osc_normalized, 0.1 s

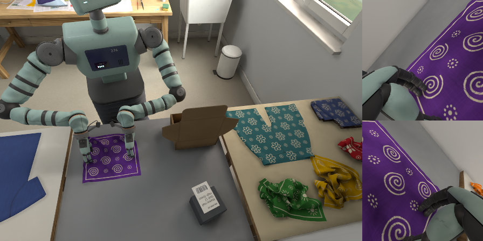R 425 -207 793, 0 0 -100, 99 -16 0, 46, tips 13 10 105, 18 69 105, 3 69 105. L 461 -13 794, 0 0 -100, -99 11 0, 47, tips 13 -9 105, 18 -69 105, 3 -69 105. Base. Camera 968 16 1704, -54 26 -80, 35 93 6

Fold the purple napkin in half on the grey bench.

[0.000, 0.000, -0.005, 0.000, 0.000, 0.000, -0.15, 0.000, 0.000, 0.000, 0.000, 0.000, 0.000, 0.000, 0.000, 0.000, -0.002, 0.002, -0.005, 0.000, 0.000, 0.000, -0.17, 0.000, 0.000, 0.000, 0.000, 0.000, 0.000, 0.000, 0.000, 0.000, 0.000, 0.000, 0.000]
